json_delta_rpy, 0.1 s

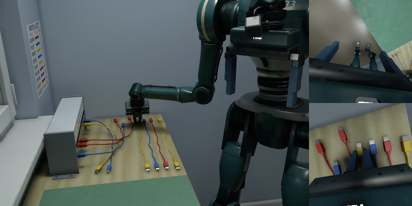R 73 -643 16, -32 -38 -87, -76 65 0, 14. L 524 181 426, 0 0 -100, 0 -100 0, 110. Base. Camera 1074 430 615, -68 -65 -33, -68 73 -4

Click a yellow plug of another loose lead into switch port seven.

{"right": {"position": {"x": 0.6, "y": -0.4, "z": 10.0}, "rotation": {"roll": 0.0, "pitch": 0.0, "yaw": 3.0}, "grip": 0.00}}
